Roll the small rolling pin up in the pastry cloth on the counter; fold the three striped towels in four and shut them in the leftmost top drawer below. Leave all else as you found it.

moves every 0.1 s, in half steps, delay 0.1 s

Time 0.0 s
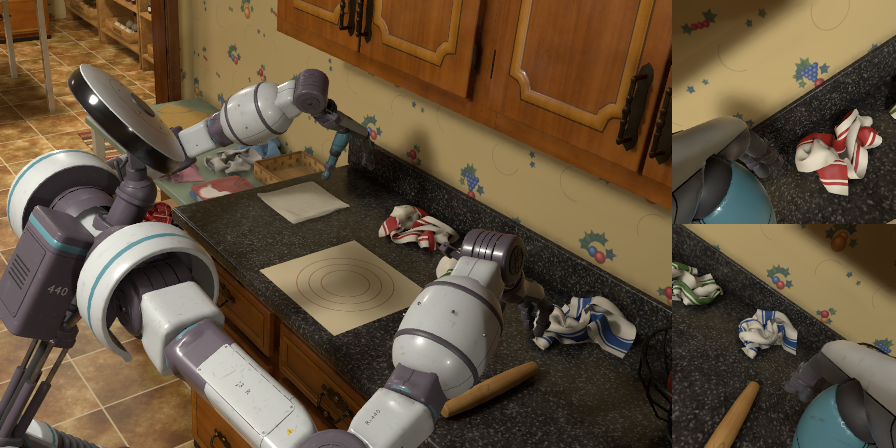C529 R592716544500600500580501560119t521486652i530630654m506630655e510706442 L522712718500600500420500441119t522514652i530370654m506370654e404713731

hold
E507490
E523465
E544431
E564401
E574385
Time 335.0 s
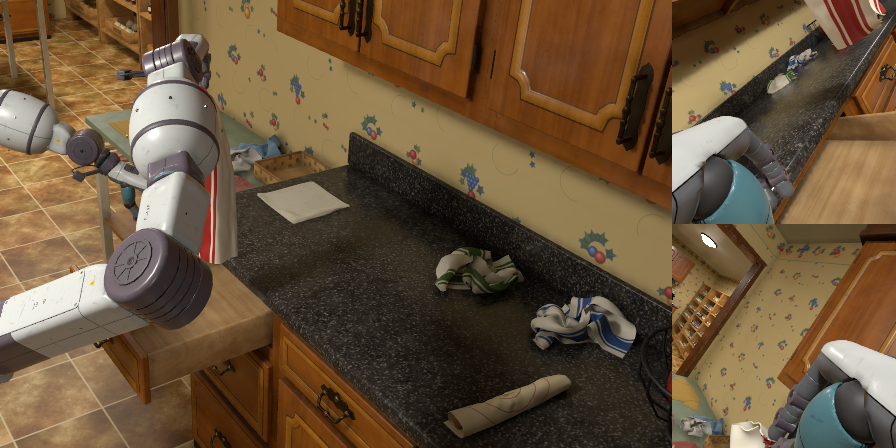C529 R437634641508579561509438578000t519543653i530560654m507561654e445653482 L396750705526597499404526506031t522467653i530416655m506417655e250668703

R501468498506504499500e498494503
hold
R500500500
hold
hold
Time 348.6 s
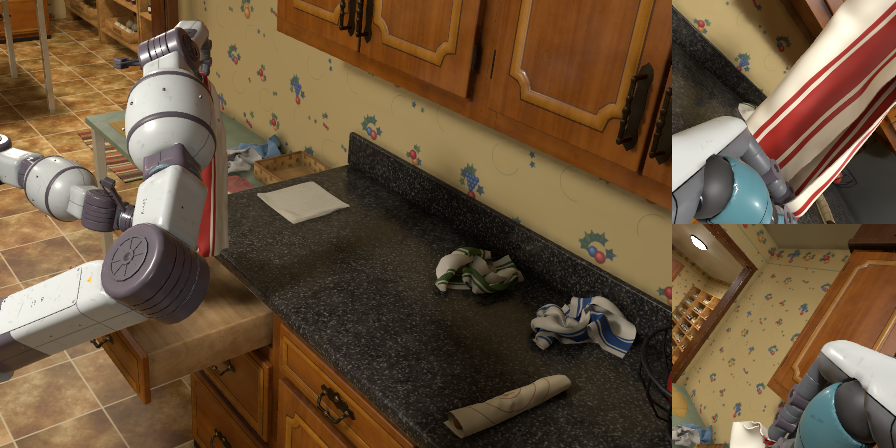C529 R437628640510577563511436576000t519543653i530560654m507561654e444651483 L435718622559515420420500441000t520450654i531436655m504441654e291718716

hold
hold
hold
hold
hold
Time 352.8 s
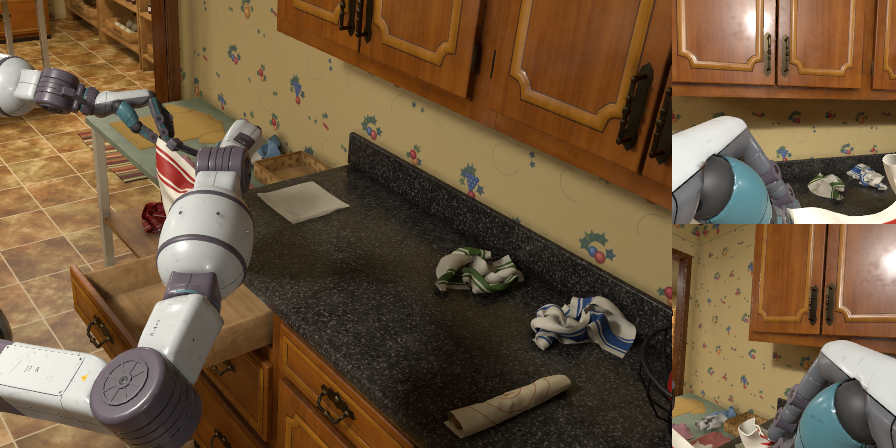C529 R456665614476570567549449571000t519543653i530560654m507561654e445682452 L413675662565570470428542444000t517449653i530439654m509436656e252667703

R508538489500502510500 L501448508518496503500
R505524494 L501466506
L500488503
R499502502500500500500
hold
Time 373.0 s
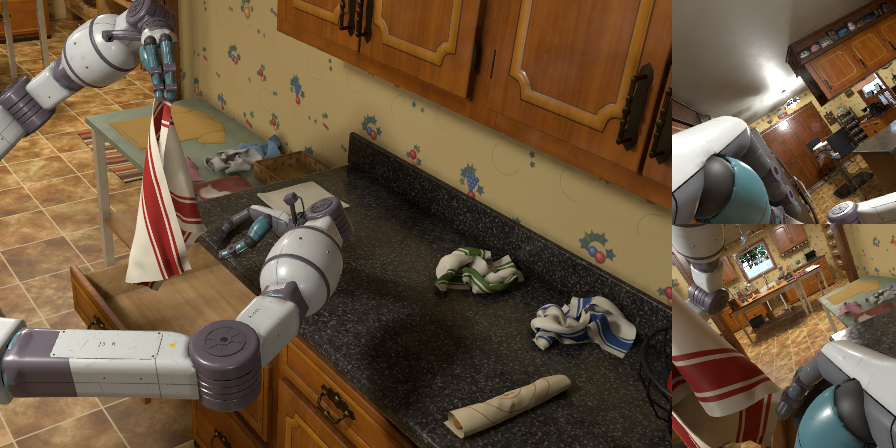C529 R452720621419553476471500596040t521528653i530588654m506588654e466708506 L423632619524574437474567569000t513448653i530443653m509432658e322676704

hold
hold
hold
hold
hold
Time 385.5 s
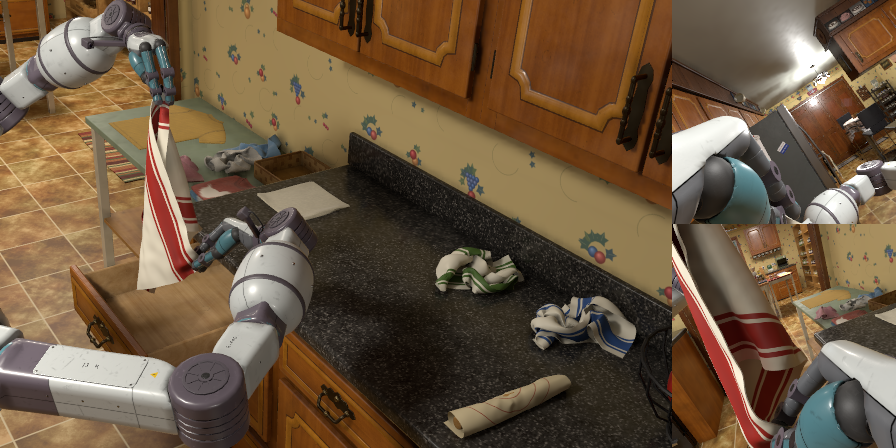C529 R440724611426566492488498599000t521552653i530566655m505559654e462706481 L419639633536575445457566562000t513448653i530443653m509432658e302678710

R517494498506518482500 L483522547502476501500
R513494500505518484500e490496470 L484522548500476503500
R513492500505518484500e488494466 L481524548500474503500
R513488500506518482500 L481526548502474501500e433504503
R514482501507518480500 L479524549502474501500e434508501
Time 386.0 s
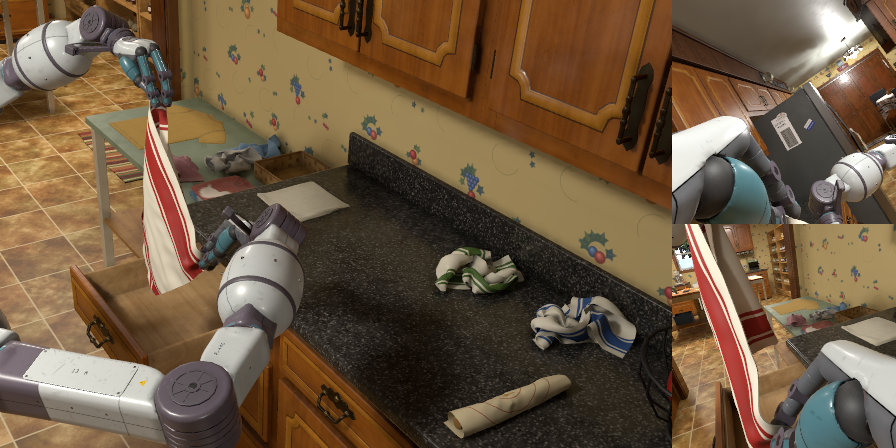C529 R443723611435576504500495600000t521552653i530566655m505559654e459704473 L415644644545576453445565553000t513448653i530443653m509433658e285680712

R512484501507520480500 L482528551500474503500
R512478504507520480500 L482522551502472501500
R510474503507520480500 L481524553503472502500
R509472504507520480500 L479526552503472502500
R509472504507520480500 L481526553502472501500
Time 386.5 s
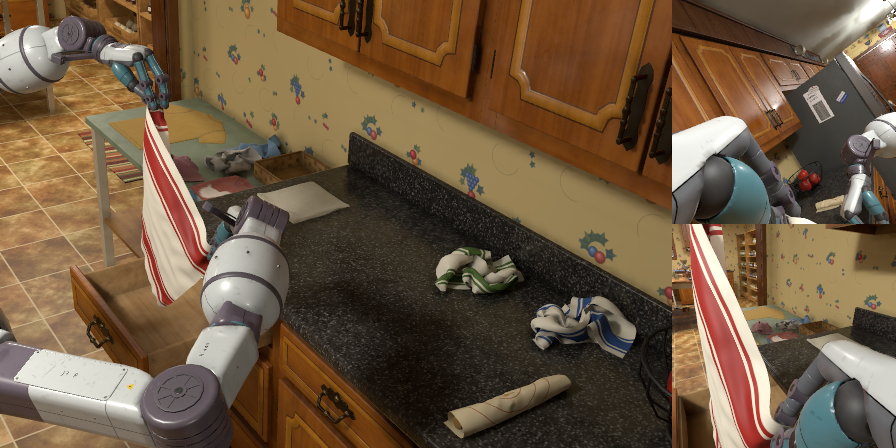C529 R448719612451585519516487598000t522552653i530566655m505559653e456700466 L411651657553577465433563539000t513448653i530443653m509433658e268681711

R508472509507520480500 L481528553502472501500
R506470512507520480500 L481528553502470504500
R504468515507520480500 L481526553502470504500
R500464517507520480500 L482524551502472501500
R497462520506520479500 L482526551502472501500e465514494
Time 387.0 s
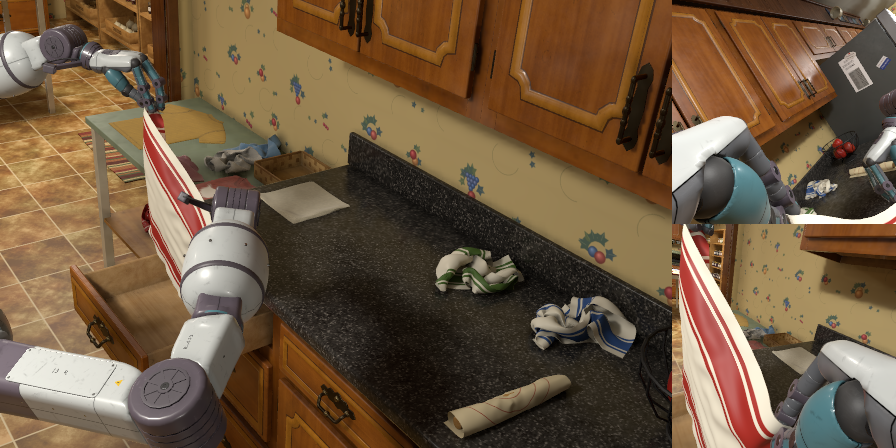C529 R451711615472590532531477592000t522552653i530566655m505558653e454694462 L405659673559579482423561519000t513448653i530443653m509433658e254682709

R498462523506520479500 L482526551503472502500
R496460525506520482500 L482526551502472504500
R495462524506518482500e503476520 L483524550500474503500
R495462524506518482500 L485524546502474501500
R494462525506518482500 L485524546503474502500
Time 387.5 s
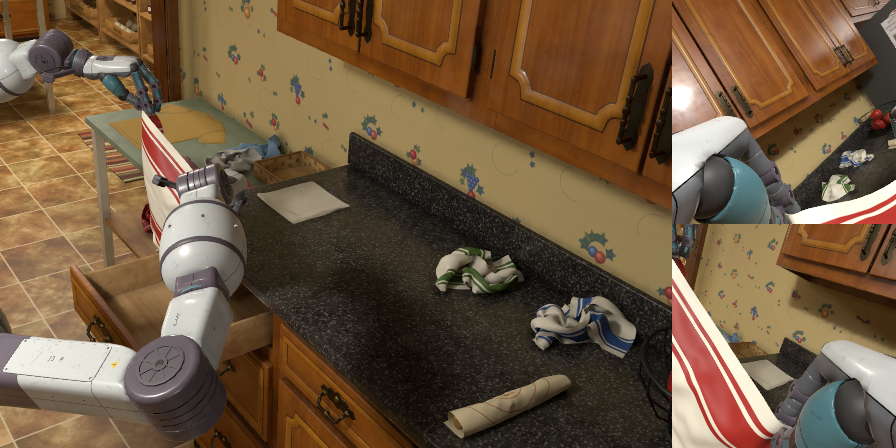C529 R451702621491592539541467585000t522552653i530566655m505558653e453686465 L401665686560580495420560502000t513448653i530443653m509433658e246686707

R494462525506518482500 L487522545503476502500
R494462525506518482500 L485520544502476501500
R491464526506516485500 L485522541502478501500
R490464527506516485500 L487522540500478503500
R492466527506514485500e503472540 L489520539502478504500
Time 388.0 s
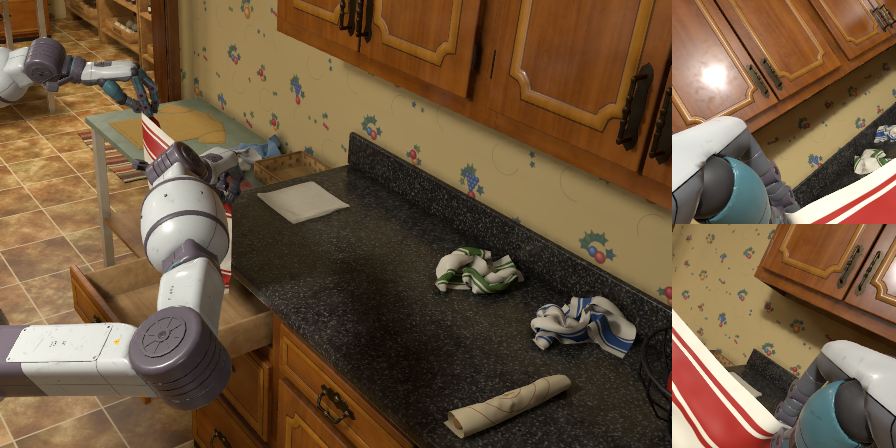C529 R450691628513589544548455576000t522552653i530566655m505558653e454678473 L397672699558581510421559484000t513448653i530443653m509432658e240688706

R492468527504514485500e505474541 L490520537503480502500
R492470524504514488500e503474540 L489518534502482501500
R489470524504512488500e500472540 L489516532502482501500
R489470524504512488500e500472540 L490514530502482501500
R492474521504510488500 L491514526502486501500
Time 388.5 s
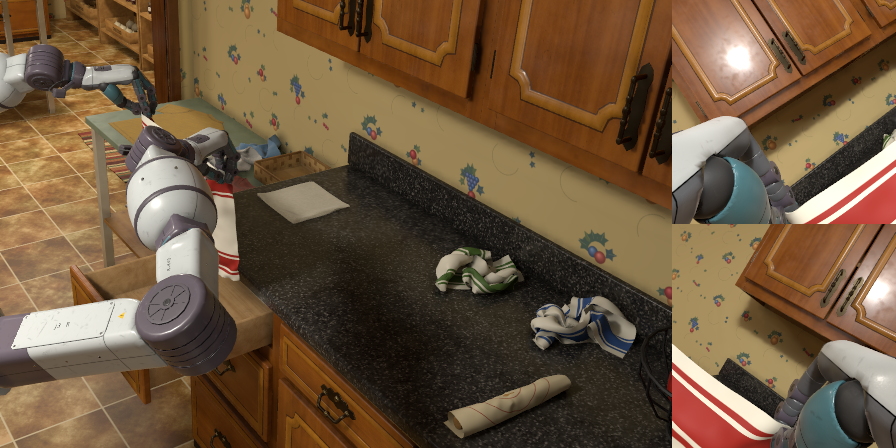C529 R449684634527585545551447568000t522552653i530566655m505558653e454670483 L395676708555582519423558473000t513448653i530443653m509432658e238690706

R495484514503508492500 L495510516502490501500
L498504506500496500500
hold
L501498498
hold
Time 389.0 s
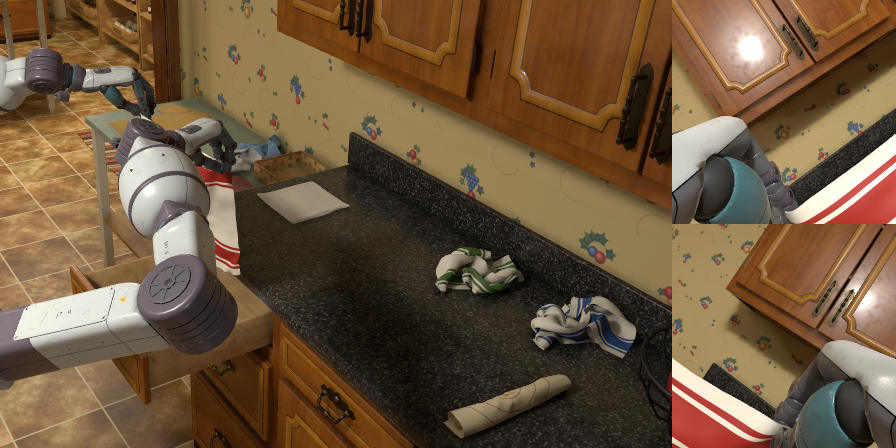C529 R448679638536582545551443564000t522552653i530566655m505558653e454667488 L393678713553582524426558466000t513448653i530443653m509431658e238691706

hold
hold
hold
hold
hold
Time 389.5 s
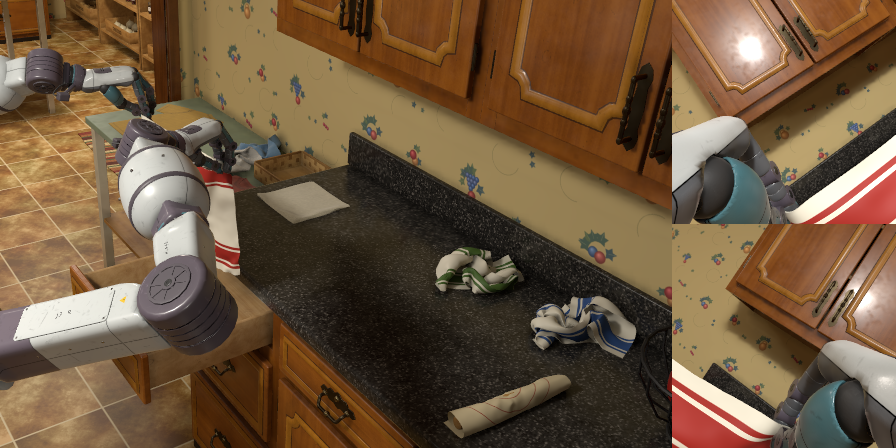C529 R448679638536582545551443564000t522552653i530566655m505558653e454667488 L393678713552582524426558466000t513448653i530443653m509431658e238691706

B501500500
B509500500
B523500500
R506502505 B538500500
B545500500
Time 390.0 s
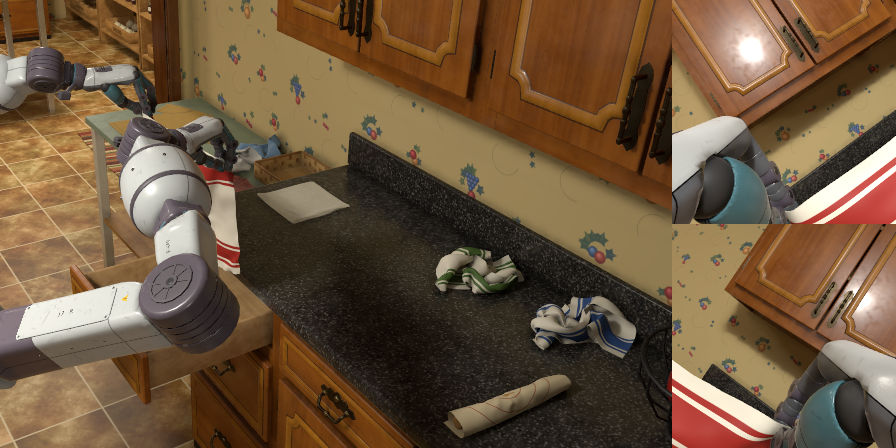C529 R450678639536582545551442564000t522552653i530566655m505558653e457667490 L395677714553581524426558467000t513448653i530443653m509431658e241691708

B542500500
R502502501 B528500500
hold
hold
hold
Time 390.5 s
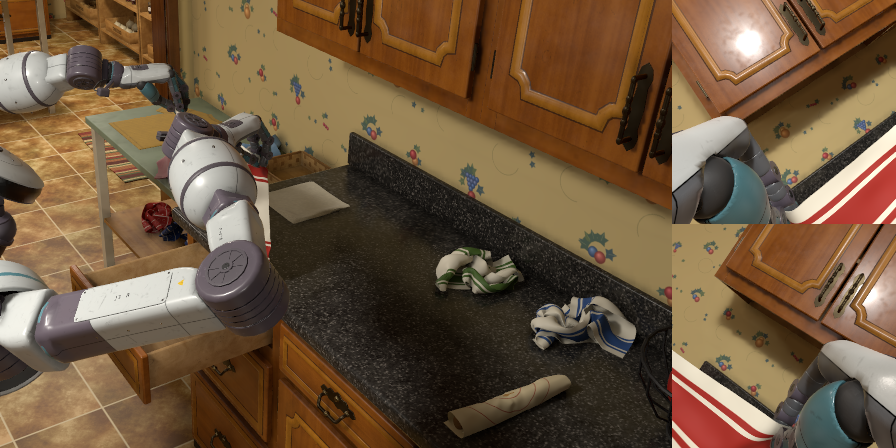C529 R467681652535583544552444564000t522552653i530566655m505558653e471667500 L412680727552582523425557466000t513448653i530443653m509431658e255690718

hold
hold
hold
hold
hold
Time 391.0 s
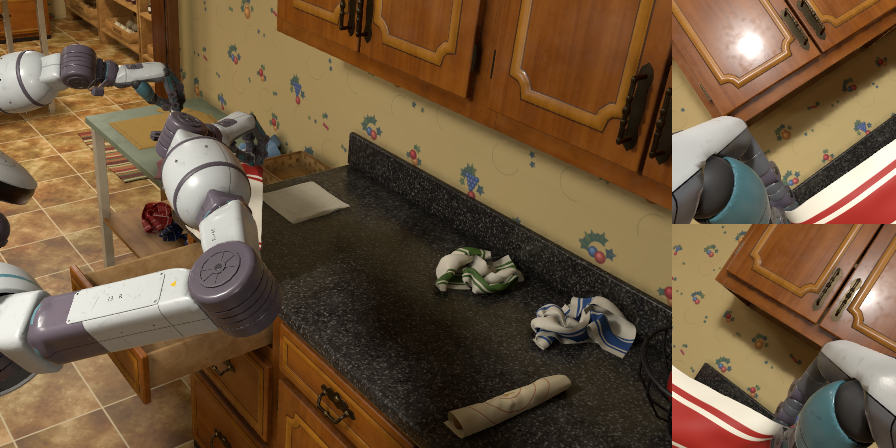C529 R464680650535582545551443564000t522552653i530566655m505558653e470667500 L409679725552582524426558466000t513448653i530443653m509431658e254691717

hold
hold
hold
hold
hold
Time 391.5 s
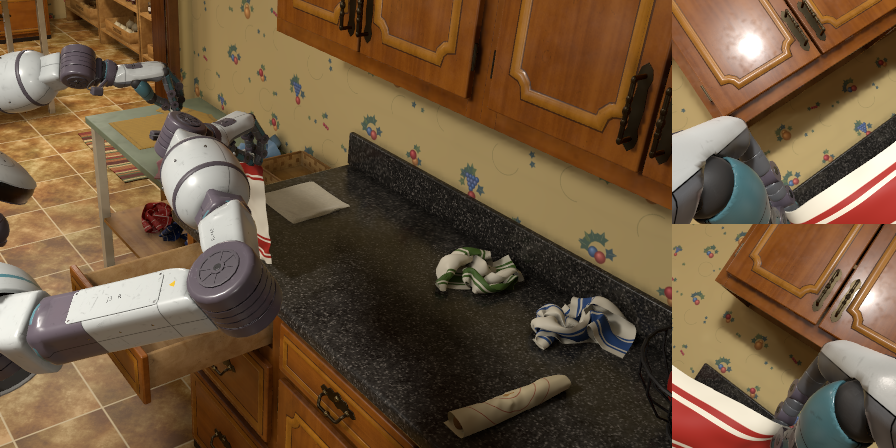C529 R464679650536582545551443564000t522552653i530566655m505558653e470667500 L409678725552582524426558466000t513448653i530443653m509431658e254691717

L498498499
hold
hold
hold
hold
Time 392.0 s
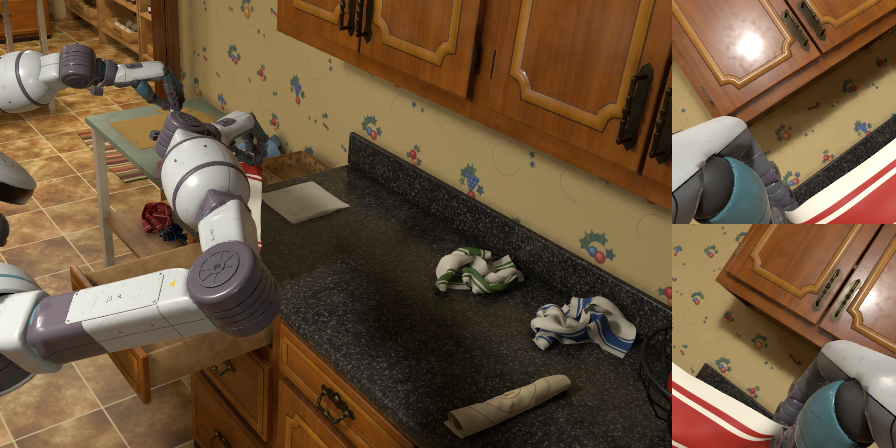C529 R464679650536582545551443564000t522552653i530566655m505558653e470667500 L409678725552582524426558466000t513448653i530443653m509431658e254690717

hold
hold
hold
hold
hold
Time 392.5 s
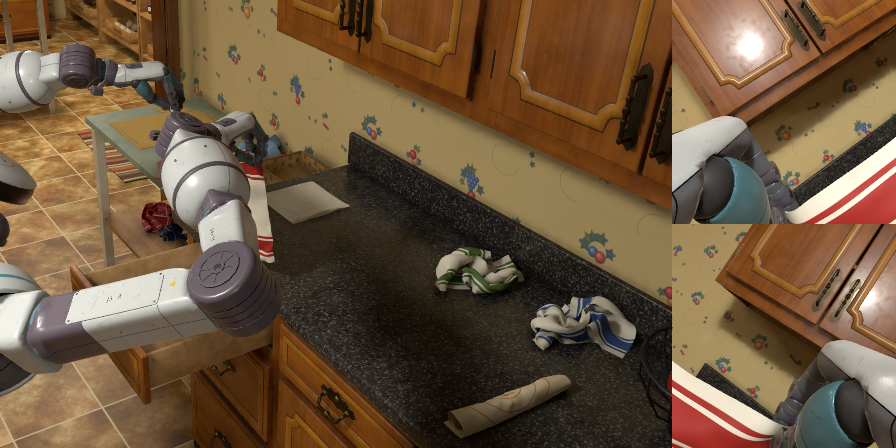C529 R464679650536582545551443564000t522552653i530566655m505558653e470667500 L409678725552582524426558466000t513448653i530443653m509431658e254690717

hold
hold
hold
hold
hold
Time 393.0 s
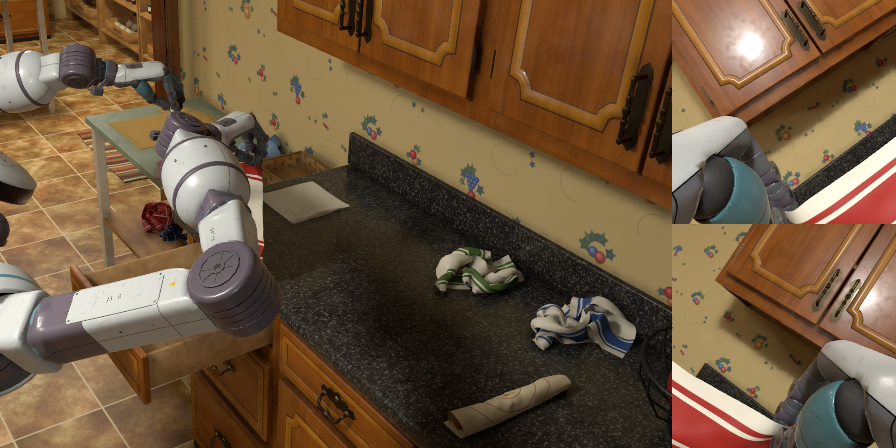C529 R464679650536582545551443564000t522552653i530566655m505558653e470667500 L409678725552582524426558466000t513448653i530443653m509431658e254690717

hold
hold
hold
hold
hold
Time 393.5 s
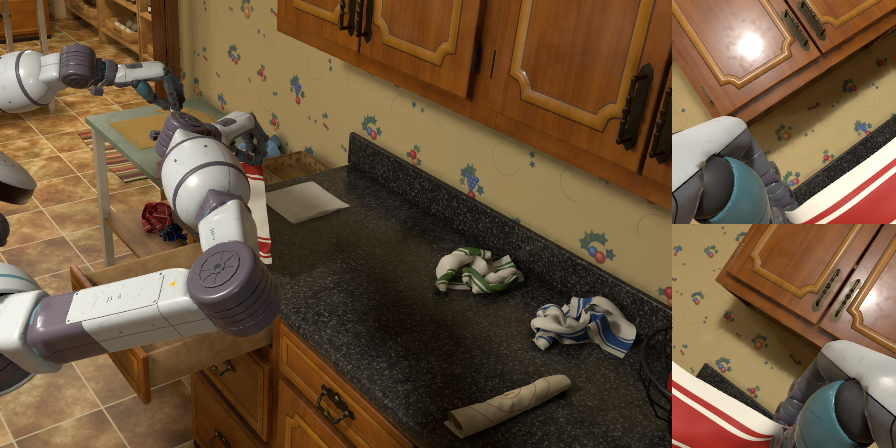C529 R464679650536582545551443564000t522552653i530566655m505558653e470667500 L409678725552582524426558466000t513448653i530443653m509431658e254690717

hold
hold
hold
hold
hold
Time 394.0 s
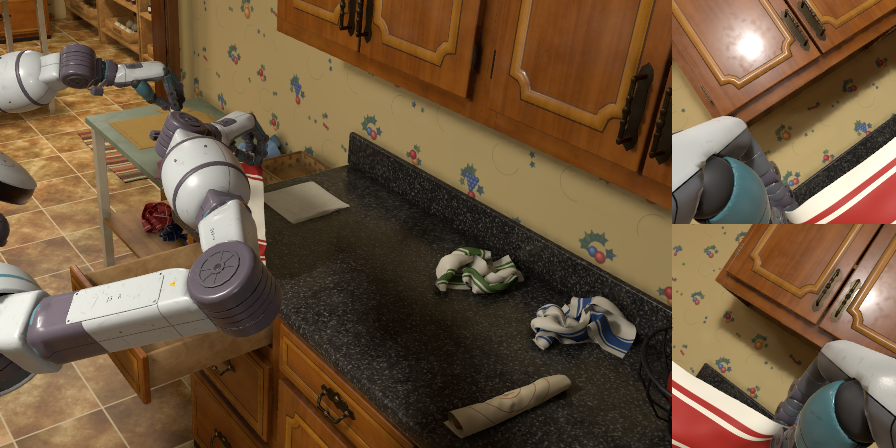C529 R464679650536582545551443564000t522552653i530566655m505558653e470667500 L409678725552582524426558466000t513448653i530443653m509431658e254690717

hold
hold
hold
hold
hold
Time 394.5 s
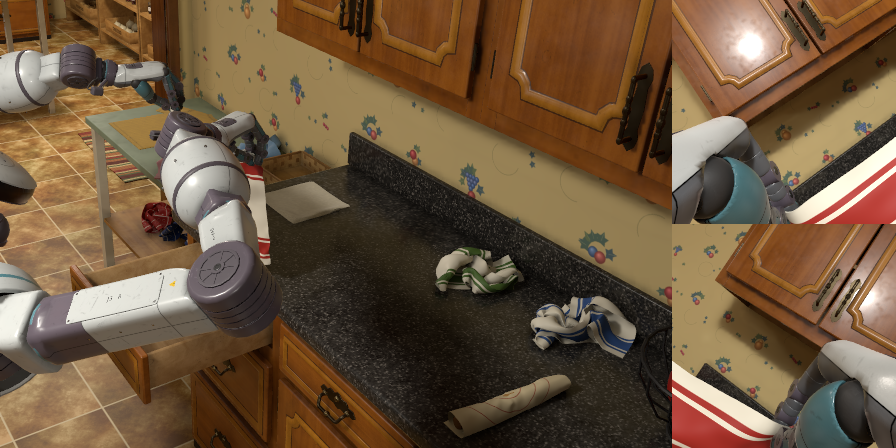C529 R464679650536582545551443564000t522552653i530566655m505558653e470667500 L409678725552582524426558466000t513448653i530443653m509431658e254690717

R505508504 L505510504
R511516506499500502500 L510518507499502502500
R516522509499502502500 L512526511498502503500
R517524510497502500500 L513526512498502503500
R516524512497502500500 L515528514498504503500
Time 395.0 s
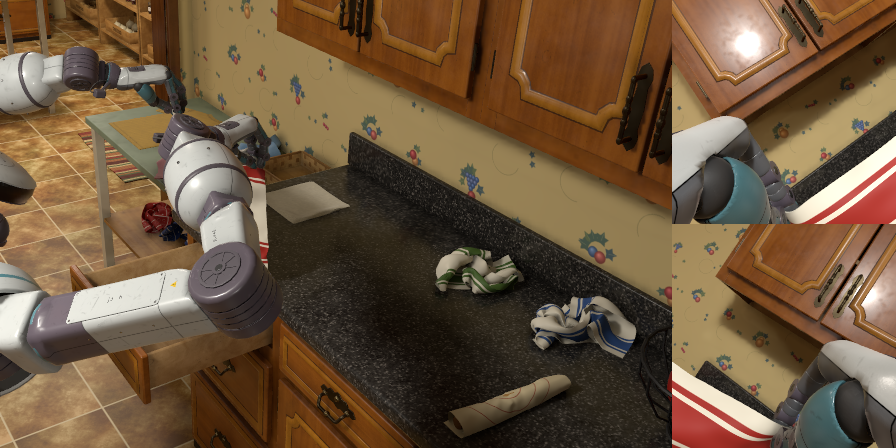C529 R466682651535583544552444564000t522552653i530566655m505558653e471668500 L410681726552582523425557467000t513448653i530443653m509431658e255691718

R518524513498502503500 L516526512
R519528514 L519528514500502503500
R521530516499500502500 L520530517500502503500
R522530517497500500500e509516514 L524530518
R526528519e510518517 L524530518499500502500
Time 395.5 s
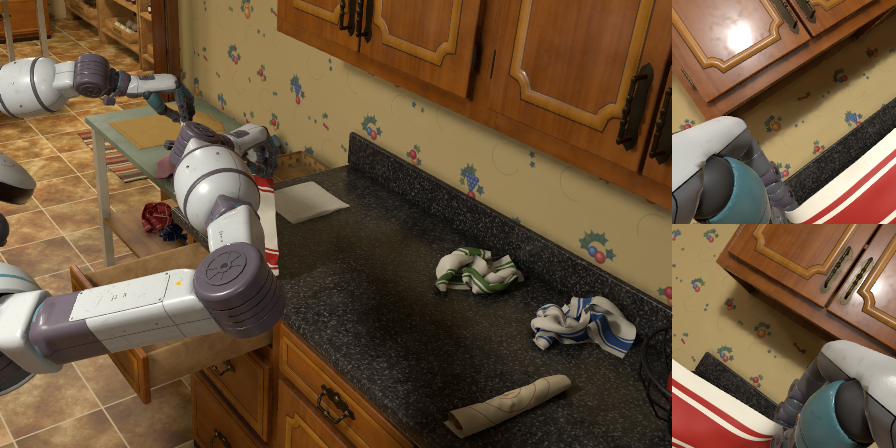C529 R471689654534584542553446565000t522552653i530566655m505558653e472670503 L415689730550584521422554468000t513448653i530443653m509431658e257691719

R527528520499500502500 L527530520
R530526520499500502500 L529526522498500503500
R533522522498502503500 L532522524
R535520526 L535518526500500503500
R537518527499500502500 L537520527500500503500e540494510
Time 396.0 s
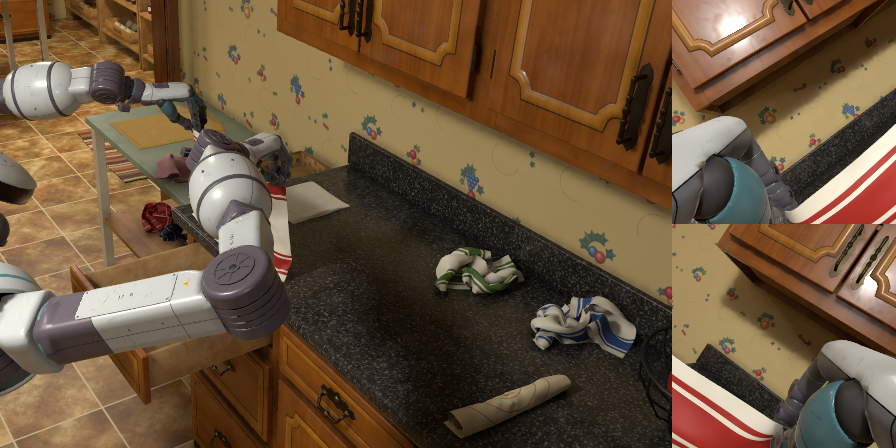C529 R478696659533586540554448566000t522552653i530566655m505558653e474673507 L422696735548585519421552467000t513448653i530443653m509431658e263689720

R538520529499500502500e508514523 L537520527498498503500
R538520526499500502500e508516523 L538522526
R535524526499500502500e506514525 L536522525499500502500
R534524525499500502500e506512522 L534524525500500503500
R534526525e506514522 L531526526
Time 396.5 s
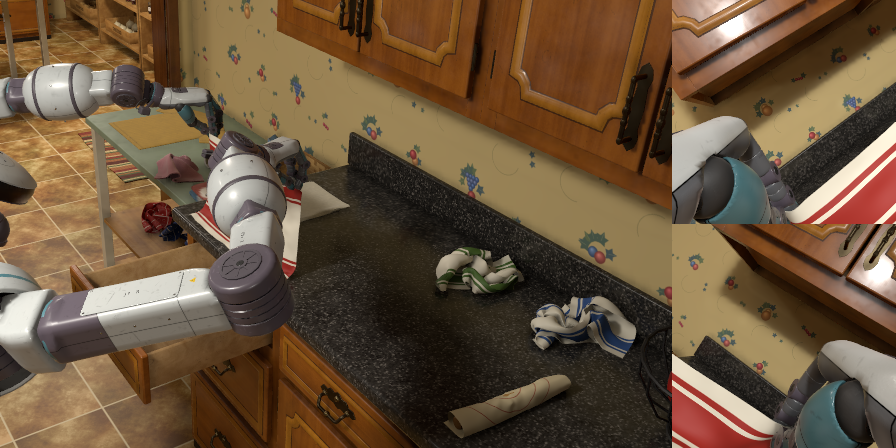C529 R487701666532587538556450567000t522552653i530566655m505558653e476675513 L432701742546587518420549467000t513448653i530443653m509431658e272687723

R534528525499500502500e506514522 L532528524
R533530522 L532530524499500502500
R530528523499500502500 L530530523
R529530522 L529530522499500502500
R527528520497500500500 L527530520500500503500
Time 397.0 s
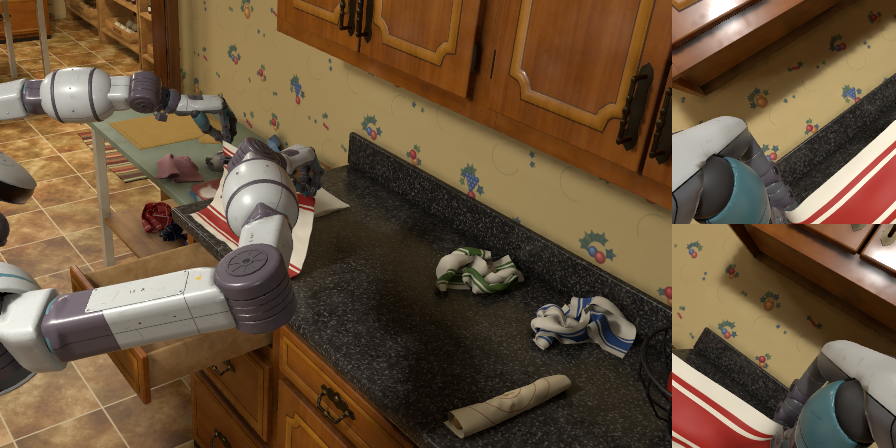C529 R495708672530588537556452568000t522552653i530566655m505558653e477679519 L439708747544588518419548466000t513448653i530443653m509431658e281687724

R524528518 L527528518
R524528518 L522528517
R522530517499500502500 L521528516499500502500
R521528516e505520516 L521528516
R519526514 L519528514499500502500
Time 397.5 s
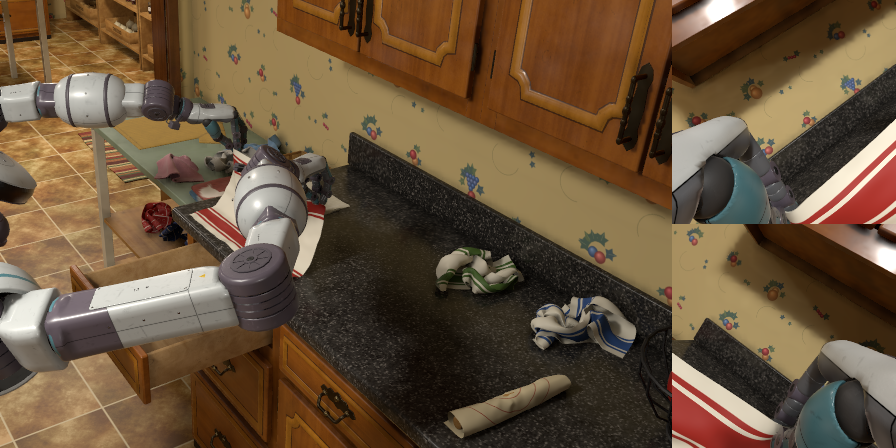C529 R502716677529589535556454569000t522552653i530567655m505558653e478681524 L446716753543589517418546466000t513448653i530443653m509431658e287687725

R518526513499500502500 L518528513500498503500
R514526511 L516524512e522510504
R513524510 L514524511
R513522510 L511522508499500502500
R508512506 L506512505
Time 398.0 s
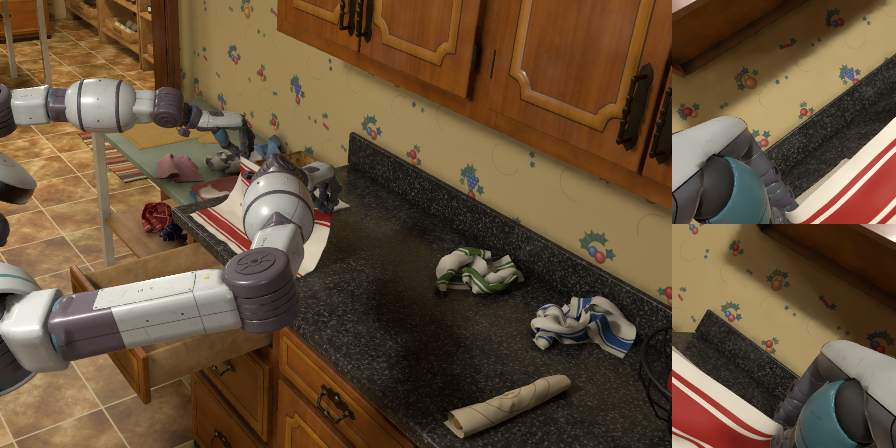C529 R507723680528590534557456569000t522552653i530567655m505558653e479685527 L451723756541590517417544465000t513448653i530443653m509431658e293689726

R504504501
L500500500
hold
R500500500499500502500
hold
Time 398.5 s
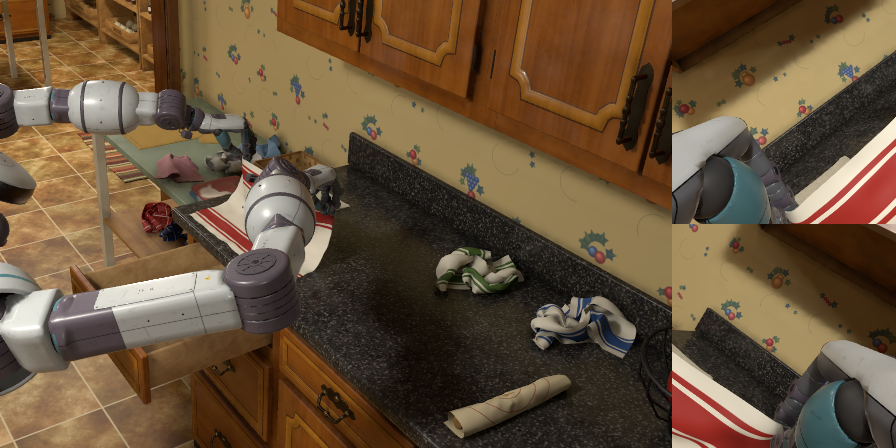C529 R508724681528590534557456569000t522552653i530567655m505558653e479686528 L452724757540590517417544465000t513448653i530443653m509431658e294689726

L500502500
L499502502
hold
hold
hold
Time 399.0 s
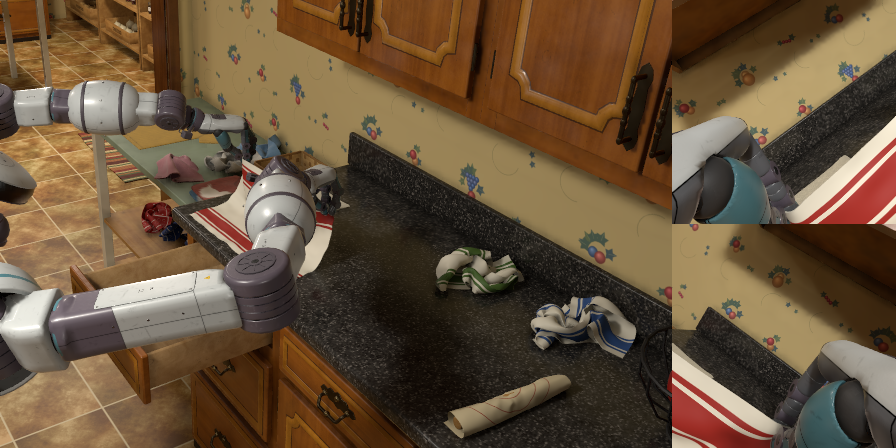C529 R508725681528590534557456570000t522552653i530567655m505558653e479685528 L452725757540590517417544465000t513448653i530443653m509431658e294689726

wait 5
R508510506 L508510506
R517520510 L514520511
R519528512 L516528515
R516526509 L515526514
R508520506 L507520508
R500516500 L498516499
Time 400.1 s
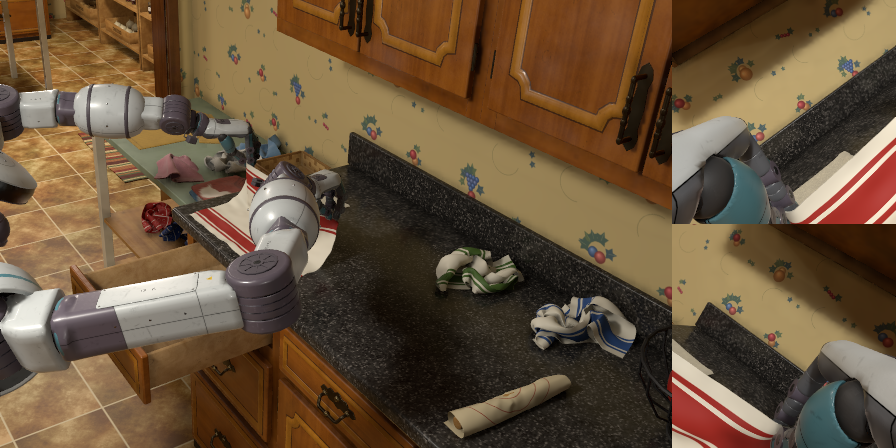C529 R511729683527590534557457570000t522552653i530567655m505558653e479687530 L455729760540590517417543465000t513448653i530443653m509431658e297690726

R487514490 L486512489
R476512482e503512482 L476512482
R465510474e504512475 L466508475
R460510470 L460510470
R462510471 L460510470e456514499
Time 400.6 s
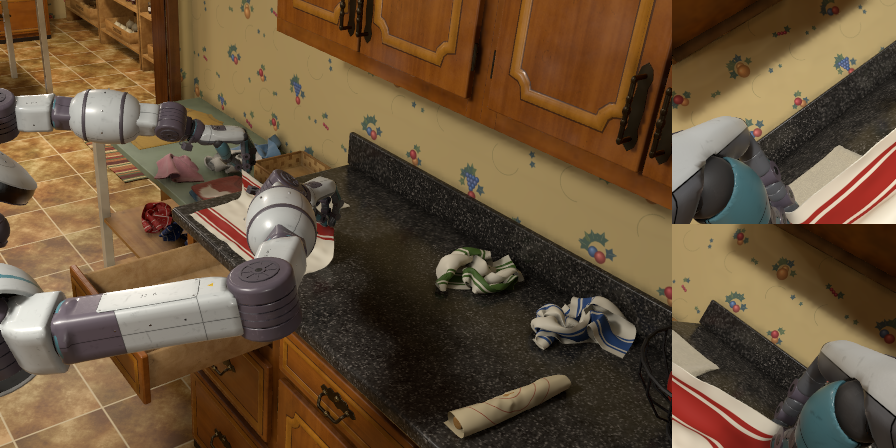C529 R507733680527590534557456570000t522552653i530567655m505558653e480690527 L451733757540590517417544465000t513448653i530443653m509431658e293692726

R463516473500500500500 L463518473
R466520475 L467520478500500500500
R468522476501500498500 L468520476
R470524477 L468522476501500498500
R470522477 L468522476
